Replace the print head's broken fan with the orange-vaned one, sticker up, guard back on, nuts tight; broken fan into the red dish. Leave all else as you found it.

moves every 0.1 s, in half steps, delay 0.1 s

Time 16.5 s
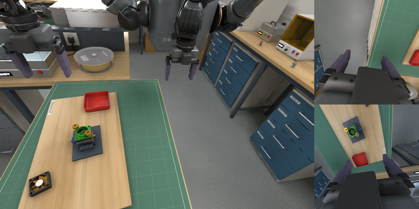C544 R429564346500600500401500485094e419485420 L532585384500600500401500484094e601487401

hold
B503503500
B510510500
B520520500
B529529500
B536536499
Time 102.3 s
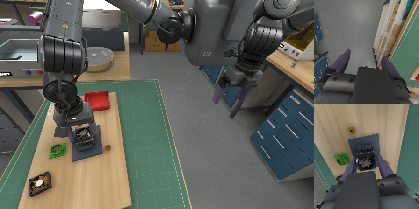C544 R447613328500600501594500534064e446504392 L575585353500600500401500485094e644487370

hold
R500500500500498500460
R500500500500498500460
R500500500500500500460
R500500500500500500460
R500500500500500500490
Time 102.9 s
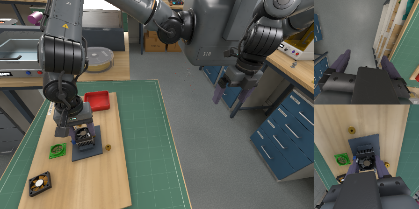C544 R447613328500600500594500534049e447504392 L575585353500600500401500485094e644487370

R500500500500500500490
R500496500500500500490
R500484500
R500470500
R500462500
R500460503
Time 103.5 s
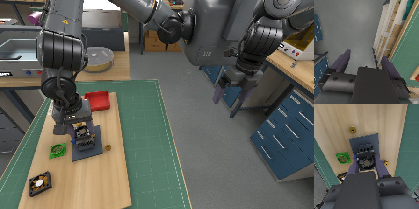C544 R447610328500600500594500534049e447502393 L575585353500600500401500485094e644487370

R498466517
R497478537
R493490563
R489496587
R488500598
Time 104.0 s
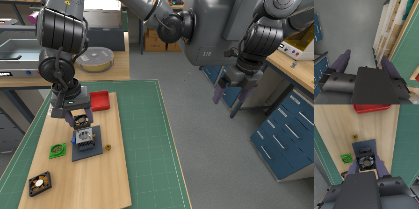C544 R446602336500600500594500535049e449497402 L575585353500600500401500485094e644487370

R488502601
R489504603
R489508603e517490587
R488516595e510504585
R490524589e506518576
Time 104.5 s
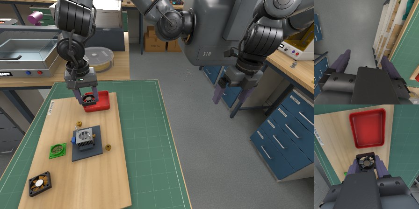C544 R443603363500600500594500535049e453491426 L575585353500600500401500485094e644487370

R494532568500500500500e499526558
R496538545e494522531
R496532524e494514508
R499524508
hold
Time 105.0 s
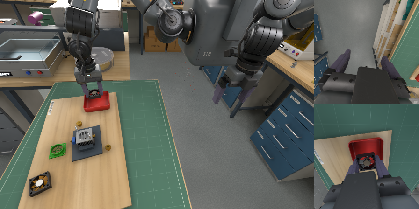C544 R441611380500600500594500535049e453497439 L575585353500600500401500485094e644487370

hold
R500500500
hold
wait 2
R500516500
R501532502
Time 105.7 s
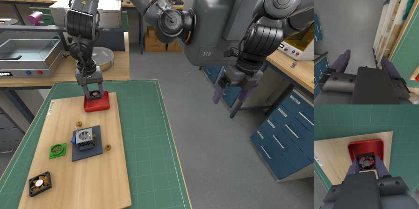C544 R442613380500600500594500535049e452497438 L575585353500600500401500485094e644487370

R501538502
R501534502
R500528500
R500522500
R500514500
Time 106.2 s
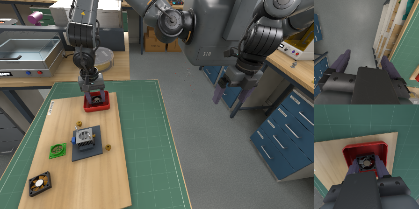C544 R442622380500600500594500535049e448501435 L575585353500600500401500485094e644487370

hold
hold
R500502500500500500515
hold
hold
hold
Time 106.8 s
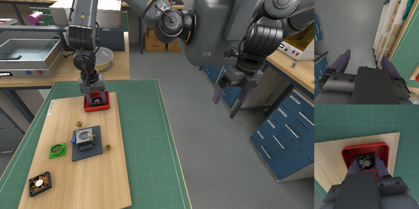C544 R442623380500600500594500534050e447502434 L575585353500600500401500485094e644487370

hold
hold
R500496500
R500482500
R500466500
R499452498
